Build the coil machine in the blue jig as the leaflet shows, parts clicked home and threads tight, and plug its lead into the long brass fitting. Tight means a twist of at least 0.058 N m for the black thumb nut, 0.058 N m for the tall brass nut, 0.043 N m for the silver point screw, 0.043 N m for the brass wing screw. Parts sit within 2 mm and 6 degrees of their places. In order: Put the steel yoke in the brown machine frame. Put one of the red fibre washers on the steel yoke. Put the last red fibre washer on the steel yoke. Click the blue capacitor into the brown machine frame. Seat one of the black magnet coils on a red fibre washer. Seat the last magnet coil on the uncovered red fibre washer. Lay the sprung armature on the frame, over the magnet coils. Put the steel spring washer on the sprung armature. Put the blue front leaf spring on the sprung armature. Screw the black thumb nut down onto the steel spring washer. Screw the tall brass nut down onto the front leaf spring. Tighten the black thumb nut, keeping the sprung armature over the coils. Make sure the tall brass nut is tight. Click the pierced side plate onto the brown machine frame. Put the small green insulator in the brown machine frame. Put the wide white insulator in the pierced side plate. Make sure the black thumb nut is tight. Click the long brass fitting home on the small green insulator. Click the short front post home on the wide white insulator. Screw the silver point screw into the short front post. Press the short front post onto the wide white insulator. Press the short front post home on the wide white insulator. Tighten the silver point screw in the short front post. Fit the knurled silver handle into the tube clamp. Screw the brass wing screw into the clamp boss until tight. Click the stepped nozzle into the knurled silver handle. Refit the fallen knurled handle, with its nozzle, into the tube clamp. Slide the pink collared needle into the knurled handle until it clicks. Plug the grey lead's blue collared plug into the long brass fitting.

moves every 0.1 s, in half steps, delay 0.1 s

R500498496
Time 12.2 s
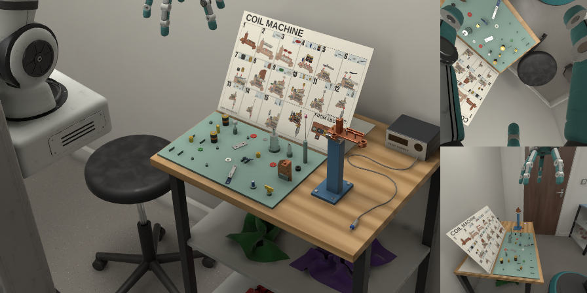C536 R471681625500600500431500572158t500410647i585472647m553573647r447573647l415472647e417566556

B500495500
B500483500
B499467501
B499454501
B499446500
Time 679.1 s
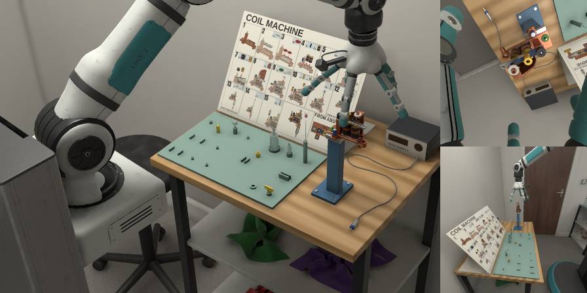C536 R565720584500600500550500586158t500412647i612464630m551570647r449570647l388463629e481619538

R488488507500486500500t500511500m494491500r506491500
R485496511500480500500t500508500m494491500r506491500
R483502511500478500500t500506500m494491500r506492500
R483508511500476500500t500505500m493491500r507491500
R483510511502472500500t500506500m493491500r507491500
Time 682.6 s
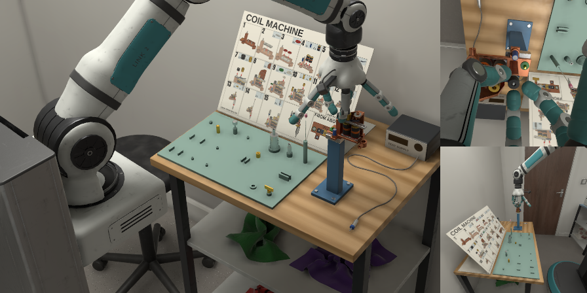C536 R556733592500600501496499600021t500482646i613463629m511515646r489515646l387463629e481621543

hold
Rt500501500m499499500r501499500
Rt500504500m497497500r503497500
Rm497496500r503496500
Rt500504500m497496500r503496500
Rt500504500m497496500r503496500
Rt500504500m497496500r503496500
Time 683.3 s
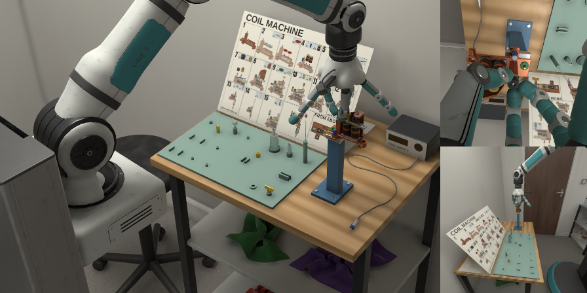C536 R556733592500600501496499600012t500486646i613463629m508511647r492511647l387463629e481621543

Rt500499500m497496500r500499500
Rt500507496i499501501m496494496r504494496l501500501
Rt500518488i497501503m490486489r510486489l504501504
Rt500526482i494502506m487482483r514481484l506502505
Rt500520487i494502505m489486488r511485488l506502505
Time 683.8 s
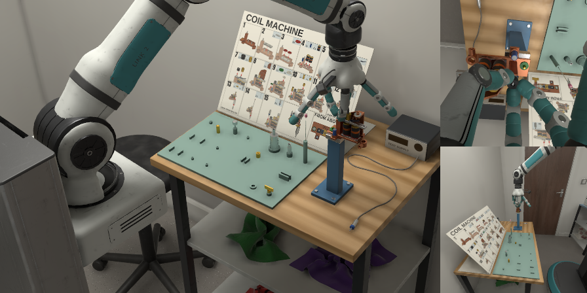C536 R556733592500600501496499600007t500488646i611464631m506509646r493509646l389464631e481621543

Rt500520487i494502505r512485488l506502505
Ri494502505m489485488l506502505
Rt500520486i494502505m489485487r513485487l506502504
Ri494502504m488484487l506502504
Rt500521485i497501502m488484486r513484486l506502504
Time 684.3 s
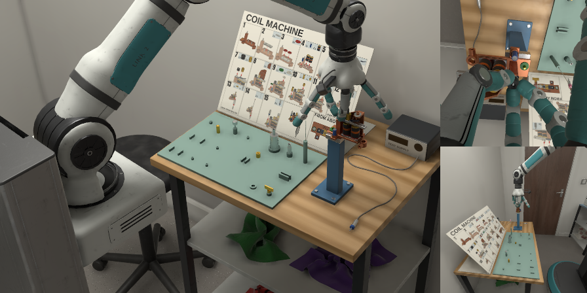C536 R556733592500600501496499600007t500488646i602467638m507509646r493509646l399467638e481621543

Rt500522485m487484486r513484486l507502504
R500496498t500522484i497501502m487483486r514483486l507502504
Rm486483485r514483485l506502504
Rt500523483l506502503
Rm486482484l504502502
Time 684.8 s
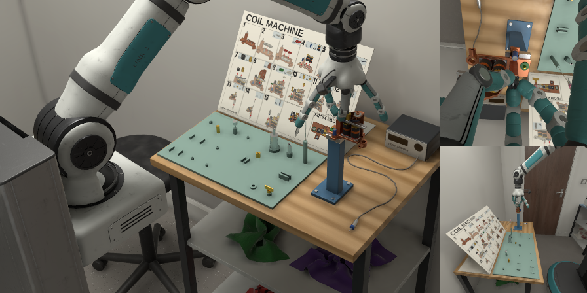C536 R556733592500600501496499600007t500489645i597468642m507509646r493509646l408470644e481621543

Rt500524483m485482484r515482484l501501500
Rt500524482m485481483r515481483l501500500
R500494498500526498500t500525481r516481483
R500494498500566500500m484481482
R500496498500568500500t500526480i499500500m483480481r516480482
R500496498500536500500r515480482
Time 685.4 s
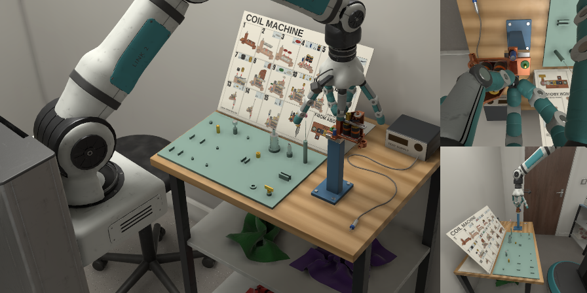C536 R556733592500600501525499597007t500489645i597469642m507509646r494510646l411471645e481621543

Ri499500501m483481481
Ri497501502
Ri498501501
R498496498500514500500i502500499m482481481
R498496498500540500500i501500499
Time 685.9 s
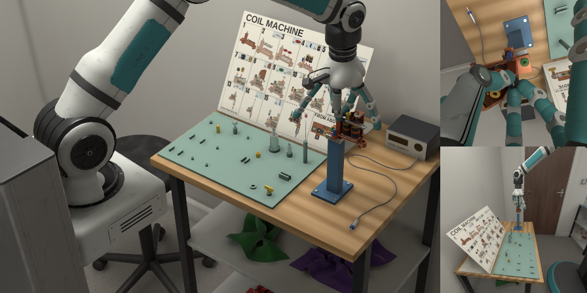C536 R556733592500600501534499594007t500489645i593469644m507509646r494510646l411471645e481621543

R500494498500540500500
R500494498500520500500i501500499
Ri499500500
Ri497501501
hold
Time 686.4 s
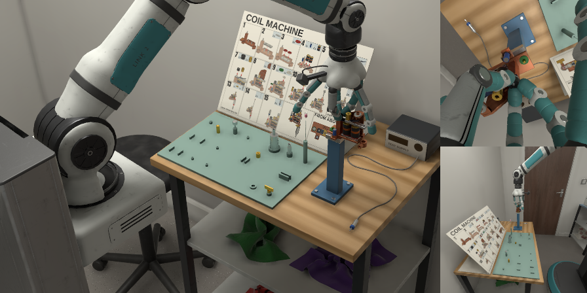C536 R556733592500600500553500585007t500489645i594470643m508508646r495510646l411471645e481621543

Ri496501502m480482481r513479483
hold
R498494498
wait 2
R498494498500518500500
R498494498500534500500
R500494498500526500500
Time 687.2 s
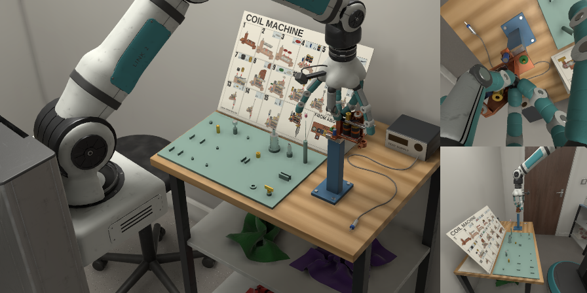C536 R556733592500600500563500578007t500489645i590471645m509508646r495510646l411471645e480621543

Rt501525481i499500500m478483481r512478483
hold
Rt501525481m476484480r510478483
Rt501520486m484485486r508483488
R498494498500502500500t500507496m493495496r503494496
R498494498500504500500t500499500m501500500r500501500
Rm500501500
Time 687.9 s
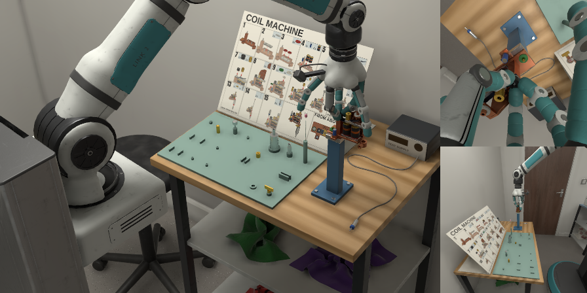C536 R556733592500600500566500575009t500488646i589471645m510508647r496511646l411471645e481621543

Rt500500499r499500499
Rt500500499m500501499r499500499
Rt500498499m501502499r498502499
hold
hold
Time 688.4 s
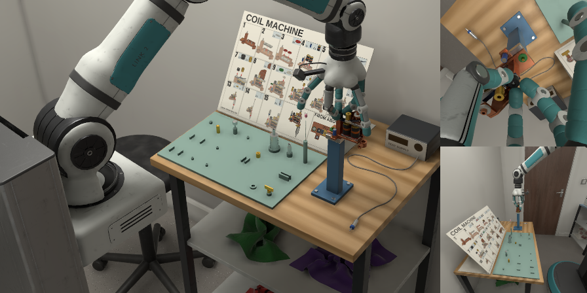C536 R556732592500600500567500574014t500485645i589471645m512510646r494513645l411471645e480621543

Rt500499501i510497495m500503501r498501501l490497495
Rt500499501i516495491m499503500r497500501l487496492
R498500498i515495491l487496492
R498502498r497500501l490497493
R500502496i504499497l494498496
Rr497501501
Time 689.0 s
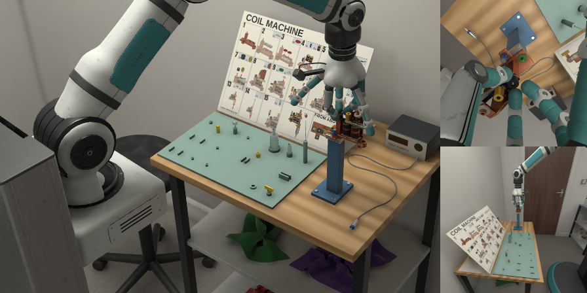C536 R556733592500600500567500574017t500483646i605466636m511513646r493514645l397466636e480621543

R500500496
Rr495501502
R498490498
R494466500
R475466512r496501501
R440500532500498500500i503499498r499500500l497499498
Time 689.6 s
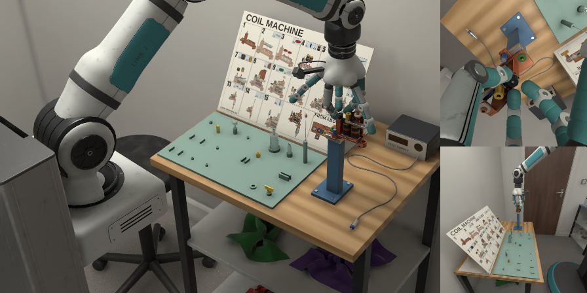C536 R555728592500600500567500574019t500483646i606466635m511513646r489514647l394465635e478618543

R415538546500492500500i505498496r501500500l495499496
R407554552500486500500t500499501i505498496m499501501l495499496
R407558554500482500500i503499497l496499497
R409558556502478500500i502500498l497499498
R414556560502476500500i503499497
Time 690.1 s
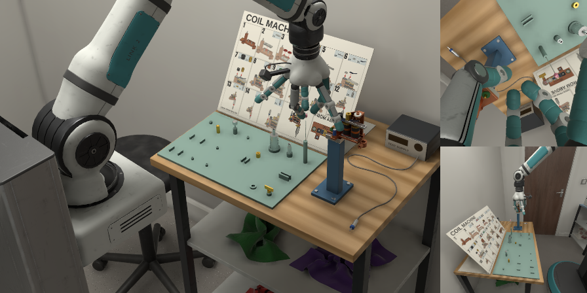C536 R535738604501600500560500580020t500483647i611464631m511514647r489515647l389464631e472617549

R416552567500474500500
R419550573500472500500l499500499
R421548577502470502500
R425544581502470502500l498499498
R427540585502470500500
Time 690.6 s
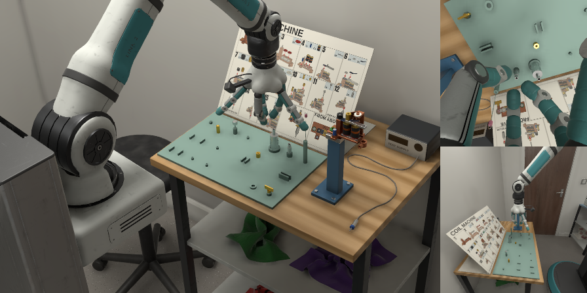C536 R513753623501600500539500592020t500482647i611464630m510514647r489515647l389464631e466623562

R429540587502472500500
R431540587502474500500
R433542586500474500500
R435546586500476500500
R439554580502480502500
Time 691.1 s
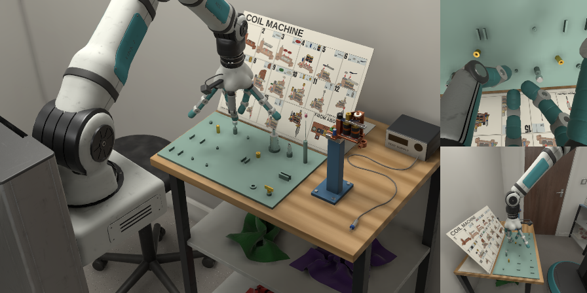C536 R492766650501600499511500599020t500482647i612464630m510514647r489515647l387463629e458641580

R448560567502486502500
R463558546502492500500
R481548523
R494532506
hold
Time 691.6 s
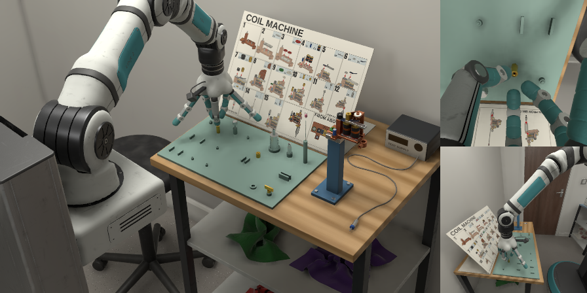C536 R482780663500600499502500600020t500482647i612464630m510514647r489515647l387463629e454655587

R500502498
hold
hold
R502512496
R502526496
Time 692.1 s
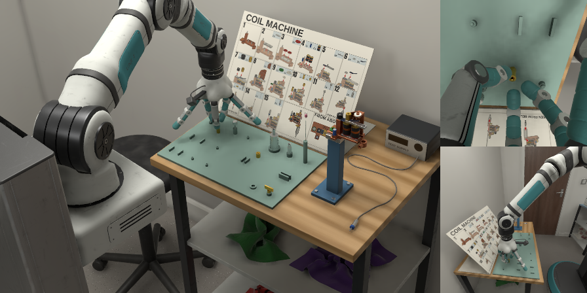C536 R482782664500600500502500600020t500482647i612464630m510514647r489515647l387463629e455657588

R502528496
R500516498
R500506498
hold
hold
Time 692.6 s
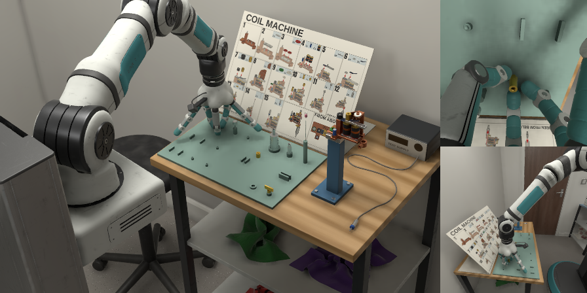C536 R483788664500600500502500600020t500482647i612464630m510514647r489515647l387463629e455661589

hold
Rt500504500i501500499m498496500r503496500
Rt500506500m497495500r504495500
Rt500506499m497495499r504495499
Rt500506499m496495499r504495499
Rt500506500m496495500r504495500
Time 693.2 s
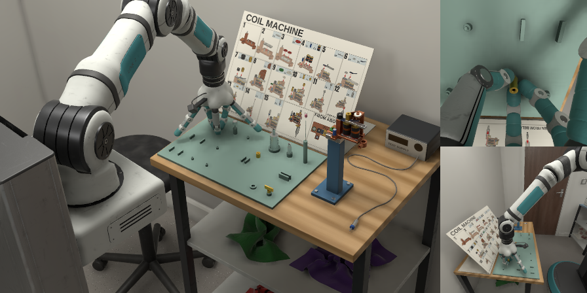C536 R483788664500600500502500600009t500488647i611464631m508510647r493510647l387463629e455661589

Rt500501500m499499500r501499500
Rt500510493i501500499m494493494r506492493l502501502
Rt500520485i498501502m489485487r511484486l505502504
Rt500526479i495501504m485481482r515480481l507502506
Rt500524481i494502505m486482483r514481483l506502505
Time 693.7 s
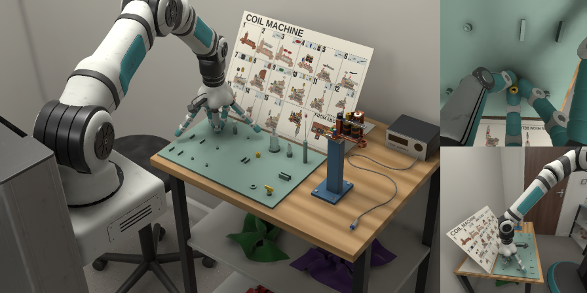C536 R483788664500600500502500600003t500491645i608465634m506507646r494508646l391465633e455661589

Rt500523482i494502505l506502505
Rt500522483i494502505l506502505
Rl506502504
Rm485482484l506502504
hold
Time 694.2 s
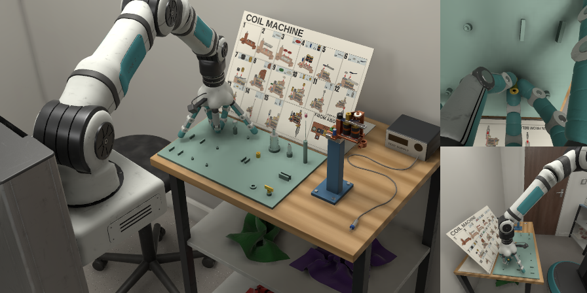C536 R483788664500600500502500600003t500492645i601467639m507508646r494509646l399467639e455661589

Rr515480483l506502504
Ri505498496l495498495
Rr512483486
Ri505498496
Rt500522484i505498495l489497492
Ri505499495r513483486l490497492
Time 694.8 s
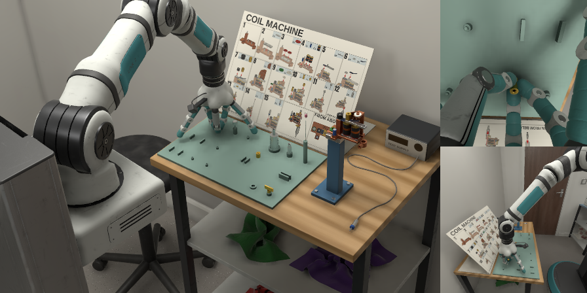C536 R483788664500600500502500600003t500492645i605466636m506508646r493509646l397466636e455661589

Ri505499495l493498494
Ri505499495
hold
hold
hold
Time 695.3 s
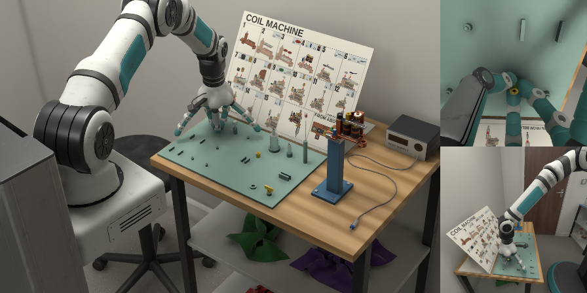C536 R483788664500600500502500600003t500492645i611464630m506508646r493509646l389464630e455661589

R500490498
R500480496
R501468492
R505458482502502500500
R515452455500506500500
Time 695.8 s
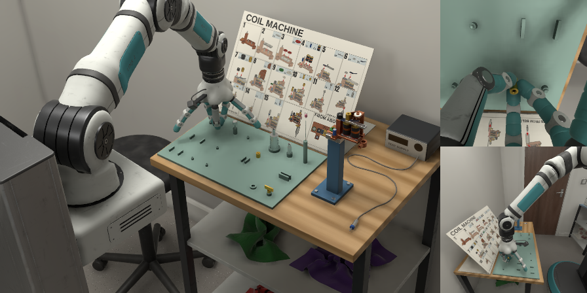C536 R483783663501600501503499600003t500492645i611464629m506508646r493509646l389464630e455657588

R525448428500512502500
R534450408500516502500
R537456395500518500500
R539462389500520500500
R541466389502520500500
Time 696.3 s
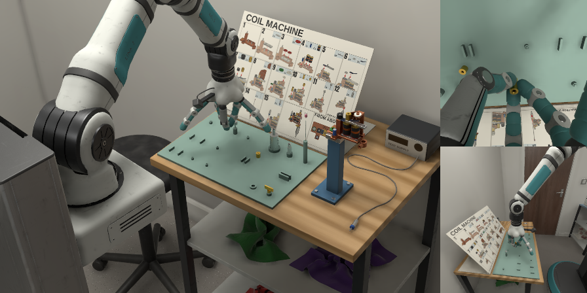C536 R492770638500600502518498598003t500492645i611464629m506508646r493509646l389464630e460634574

R547464393502522502500
R553462396500522502500
R564458406500522500500
R573454415500522500500
R581450425500520500500
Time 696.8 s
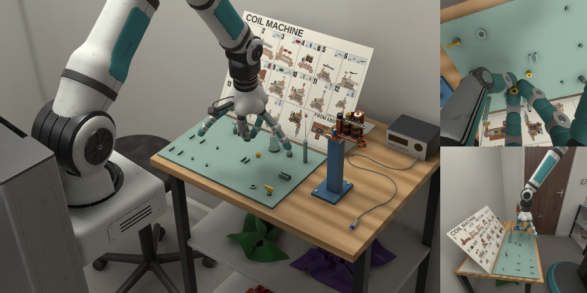C536 R505761615500600504535496594003t500492645i611464629m506508646r493509646l389464630e464622561

R588448436500518500500
R595446448500514500500
R600446460500510500500
R602444465
R600446470
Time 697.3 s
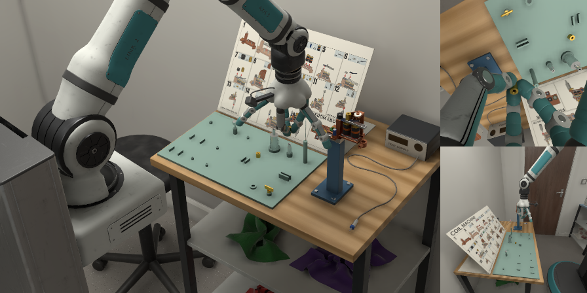C536 R533746600500600505547496588003t500492645i611464629m506508646r493509646l389464630e473617547

R595450474
R583460477
R559480484500502498500
R533498490
R514504495
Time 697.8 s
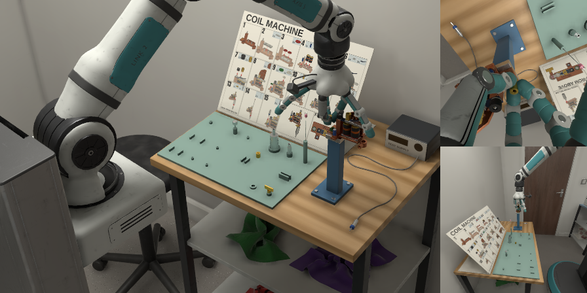C536 R551739595500600504548496588003t500492645i611464629m506508646r493509646l389464630e479620544

hold
hold
hold
R498504498500496498500
R500508498500494496500
R500508498
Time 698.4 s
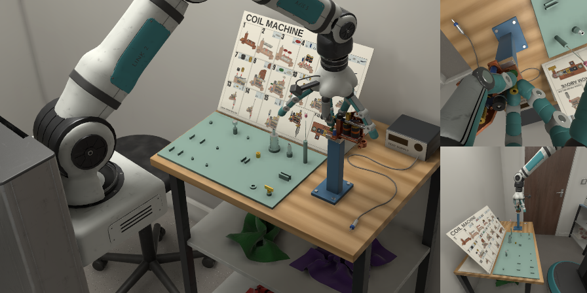C536 R552740595501600504546496589003t500492645i611464629m506508646r493509646l389464630e480621544

R498504498
R498502498
R498502498
hold
hold
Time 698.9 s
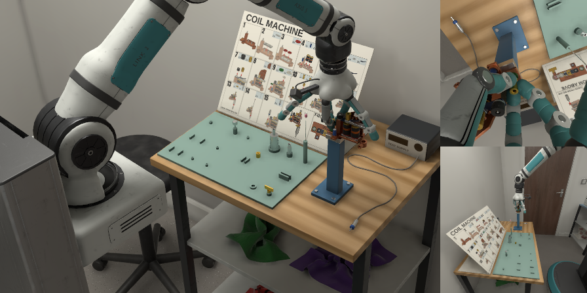C536 R552741595502600504545495589003t500492645i611464629m506508646r493509646l389464630e480622545

hold
R500500496
R500504496
R500506498
R500508498
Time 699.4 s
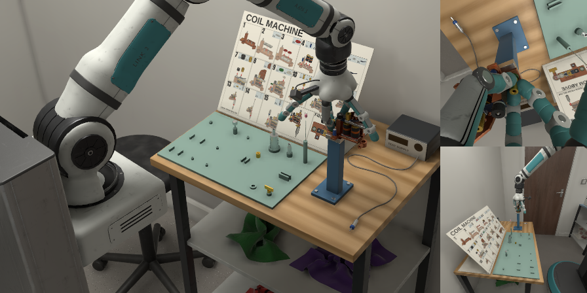C536 R552742595502600504545495589003t500492645i611464629m506508646r493509646l389464630e481622545

R500510498
R500512498
R500514496
R500516496
R498518496
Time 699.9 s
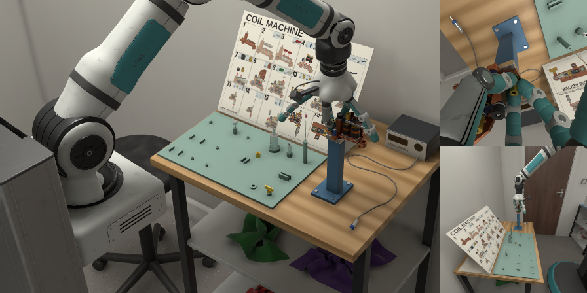C536 R552742595503600504545495589003t500492645i611464629m507507646r494509646l389464630e481622545

R498520498
R498522498
R500524496
R500524496t500518487
Rm488485488
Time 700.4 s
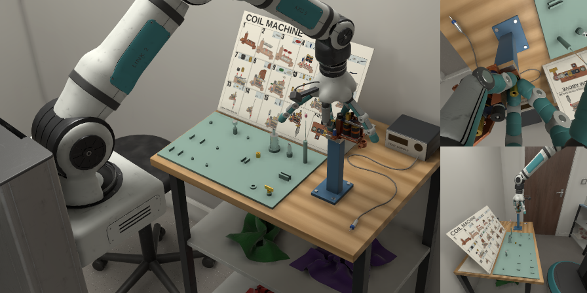C536 R552743595503600505545495589003t500492645i611464629m507507646r494509646l389464630e481623545

Rm489488490r510486490
Rr509488491
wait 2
R500516498
R500512498
R500508498
R500502498
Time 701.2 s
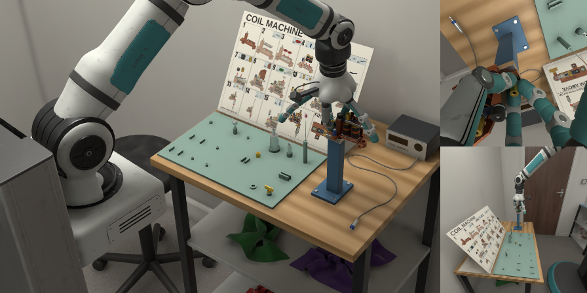C536 R552743595503600504546495589004t500492644i611464629m507508646r494509646l389464630e481623545

R500498498
R500494498
R500494498
hold
hold
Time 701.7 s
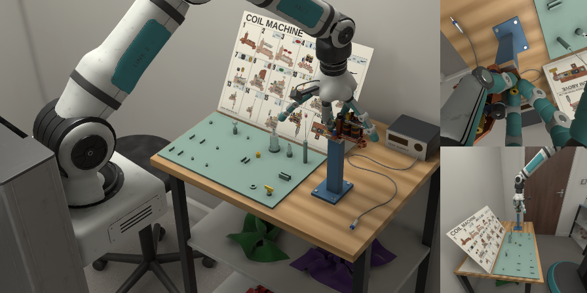C536 R552742595502600504545495589004t500492644i611464629m507508646r494509646l389464630e481622545

R500494498
R500492498
hold
Rm489488490
Rr509488491
Rm490489491r509488492
Rt500514491m492491494r507491494
Rt500505497m497497498r502497498
Rt500499500m500500499r500500499l500499500
Rm500500499l500499500
Rt500500499m500500499r499501499l500501500
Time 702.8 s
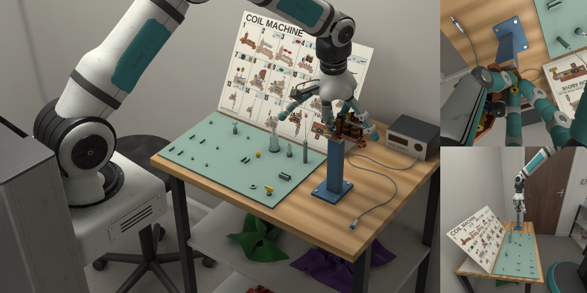C536 R552741595502600504545495589008t500489646i611464629m508509646r493510647l389463630e480622544

Rt500500499m500501500r499501500l500501500
Rt500498499m502502500r498503500
Rt500497499m502503499r498503500
hold
Rt500498501m501503500
Rt500497502
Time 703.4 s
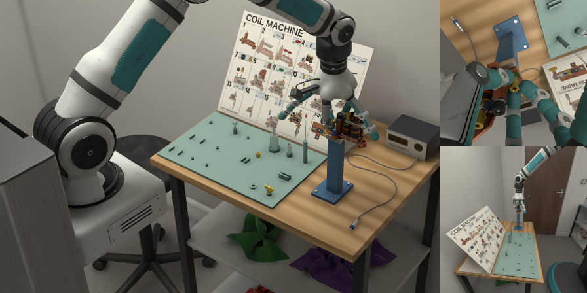C536 R552741595502600504545495589015t500486645i611464629m510513646r490514646l390464630e480622544

Ri500500501l498499499
Rt500498501i499500501
Ri500500501
Ri501499499m500501501
R498494498t500497501m501502501r499502501
R496472498
R492446503500498500500t500498500r499501500
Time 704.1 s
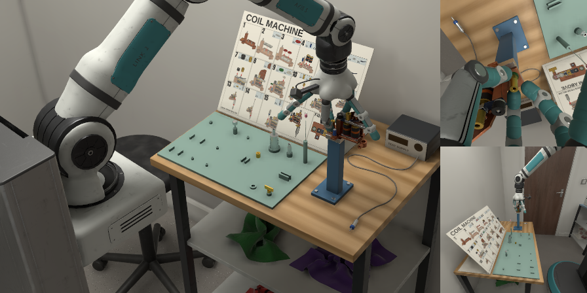C536 R552739595502600504545495589021t500482647i612463629m511515647r490515647l387463629e480621544

R481426519500494500500
R465428540500490500500
R446464564498474500500
R433508578498458502500
R427534583496444502500
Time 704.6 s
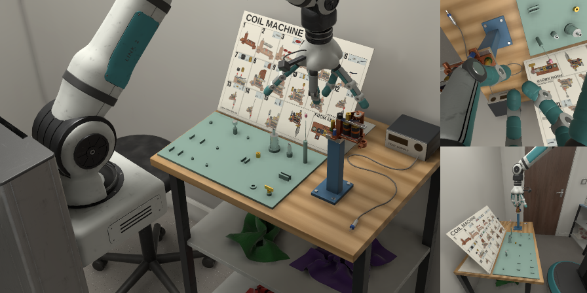C536 R541728607501600503528496596022t500481646i613463629m511515647r489515646l387463629e472617547

R423538579498438500500
R414534572498436500500
R410532564498438500500
R415544554500444500500
R423564543500454500500
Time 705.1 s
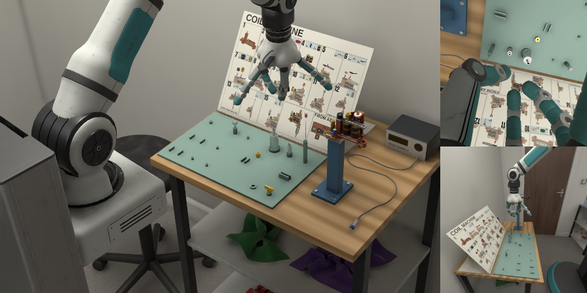C536 R519739627500600501472499596022t500481646i613463629m511515647r489515646l387463629e466621559

R442586530500472500500
R463602520500488500500
R479610511
R486612505
R490604501
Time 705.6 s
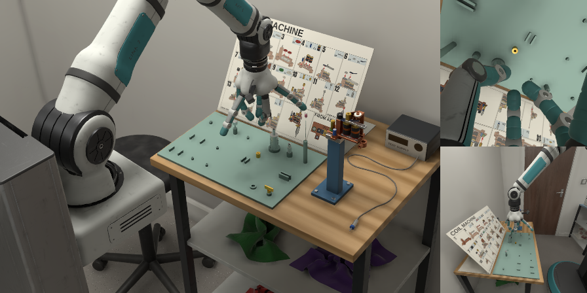C536 R509766633500600500459500591022t500481646i613463629m511515647r489515646l387463629e467634570

R494590498
R498566498
R500544498
R500520498
hold
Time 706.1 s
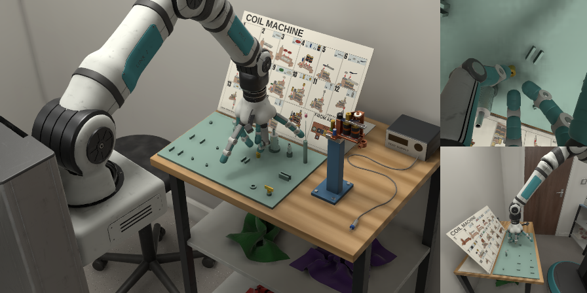C536 R509783633500600500460500591022t500481646i613463629m511515647r489515646l387463629e470645575

hold
hold
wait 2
R504514496
R506528496
R504528496
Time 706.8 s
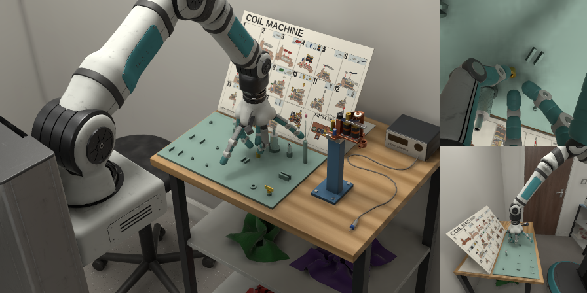C536 R509784633500600500460500591022t500481646i613463629m511515647r489515646l387463629e471645575

R502516498
R500508496
hold
hold
Rt500503500m498497500r502498500
